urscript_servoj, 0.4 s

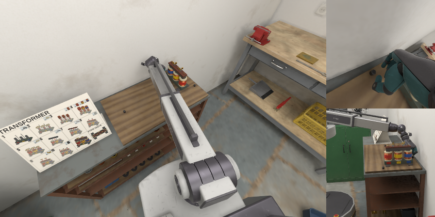R joints 2 80 277 -30 -55 56, 885 -96 42, 1 0 -100, 70 -71 1, 11, tips 17 27 104, 17 69 105, 6 36 87, -8 32 78, -18 32 70. Torso joints 689. Base. Camera 22 148 837, 54 -18 -82, -32 -95 0
servoj([0.0361, 1.4020, 0.277, -0.5323, -0.9658, 0.9694])
rq_move(225)
set_thumb([0.017, 0.027, 0.104])
set_index([0.017, 0.069, 0.105])
set_middle([0.006, 0.036, 0.087])
set_ring([-0.008, 0.032, 0.078])
set_little([-0.018, 0.032, 0.070])
set_torso([0.689])
set_base([0.000, 0.000, 0.0000])

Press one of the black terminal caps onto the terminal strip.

servoj([0.0223, 1.3752, 0.286, -0.5447, -0.9450, 0.9918])
set_thumb([0.018, 0.026, 0.104])
set_middle([0.006, 0.036, 0.086])
set_little([-0.017, 0.033, 0.070])
set_base([0.000, 0.000, -0.0002])
